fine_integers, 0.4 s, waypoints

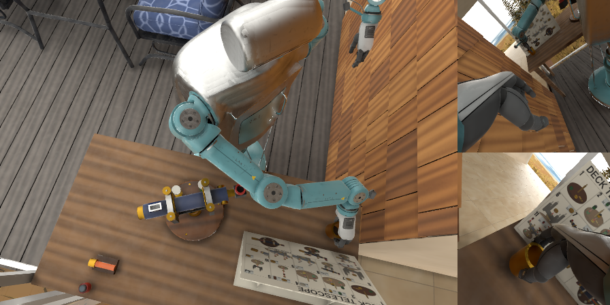R 595 -21 62, 0 0 -100, 73 -68 0, 49, tips 15 13 125, 24 77 126, 6 78 126. L 172 460 223, 0 0 -100, -77 64 0, 33, tips 15 -14 124, 15 -80 125, 6 -44 74. Base. Camera 383 -396 1122, -24 24 -94, 66 75 2
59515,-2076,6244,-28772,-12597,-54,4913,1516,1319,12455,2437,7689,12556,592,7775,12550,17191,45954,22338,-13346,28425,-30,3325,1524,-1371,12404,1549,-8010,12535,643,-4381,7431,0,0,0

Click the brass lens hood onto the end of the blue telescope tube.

58154,-4698,12606,-26831,-11641,-963,3441,1653,4040,11943,2292,6285,12333,551,6350,12207,17180,45929,22342,-13349,28421,-28,3337,1536,-1368,12405,1564,-7993,12536,645,-4382,7442,-6,4,0
